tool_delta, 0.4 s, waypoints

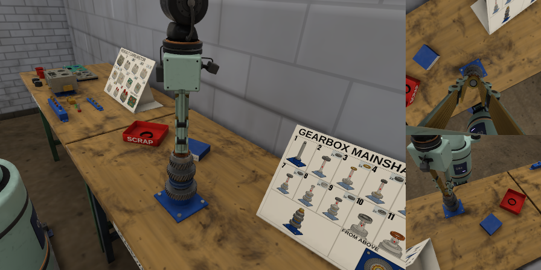R -40 351 576, 0 100 0, 7 0 -100, 33. Camera 578, 3 50 87, 100 -5 0

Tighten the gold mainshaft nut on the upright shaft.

R500500500501500577467
